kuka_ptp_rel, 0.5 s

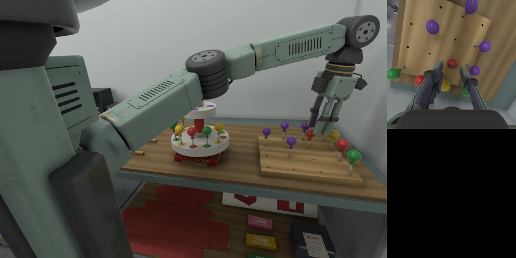R joints 35 109 94 47 78 107 -1, 576 -540 112, 7 13 -99, 98 16 9, 38. Torso joints 607. Base. Camera 6 -255 335, 92 14 -38, 12 -99 -6

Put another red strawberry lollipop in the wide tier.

PTP_REL {A1 -3.25, A2 -0.72, A3 -0.53, A4 5.36, A5 -0.58, A6 -1.45, A7 -2.20}
GRIP(21.0)
